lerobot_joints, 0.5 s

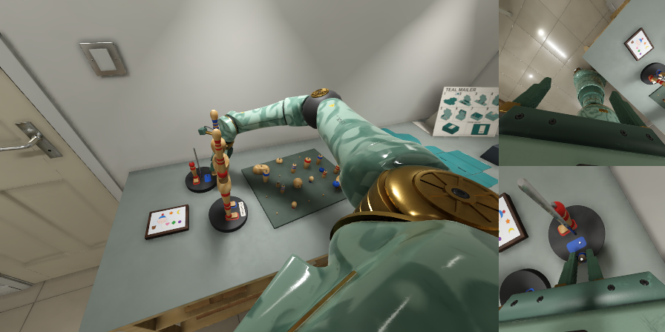R joints 97 52 -112 76 -86 52 -42, 605 -326 77, 30 30 -91, 70 -71 -1, 18. L joints 144 43 -110 108 162 -114 97, 418 200 380, 0 0 -100, 0 -100 0, 110. Torso joints 309. Base. Head -46 42. Camera 136 -60 551, 52 -53 -67, -72 -70 0
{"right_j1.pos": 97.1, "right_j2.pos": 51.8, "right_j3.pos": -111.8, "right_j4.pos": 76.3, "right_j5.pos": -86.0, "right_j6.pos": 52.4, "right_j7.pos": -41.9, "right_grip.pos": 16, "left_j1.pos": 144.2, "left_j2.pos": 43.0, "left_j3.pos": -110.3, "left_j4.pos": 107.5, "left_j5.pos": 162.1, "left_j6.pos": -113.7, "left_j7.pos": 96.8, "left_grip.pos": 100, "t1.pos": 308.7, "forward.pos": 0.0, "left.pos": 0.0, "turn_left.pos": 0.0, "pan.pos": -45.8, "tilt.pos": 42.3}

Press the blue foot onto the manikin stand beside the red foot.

{"right_j1.pos": 94.2, "right_j2.pos": 46.1, "right_j3.pos": -110.7, "right_j4.pos": 70.1, "right_j5.pos": -84.8, "right_j6.pos": 51.8, "right_j7.pos": -44.2, "right_grip.pos": 0, "left_j1.pos": 144.3, "left_j2.pos": 42.9, "left_j3.pos": -110.3, "left_j4.pos": 107.6, "left_j5.pos": 162.1, "left_j6.pos": -113.7, "left_j7.pos": 96.9, "left_grip.pos": 100, "t1.pos": 308.6, "forward.pos": 0.0, "left.pos": 0.0, "turn_left.pos": 0.0, "pan.pos": -45.8, "tilt.pos": 42.3}
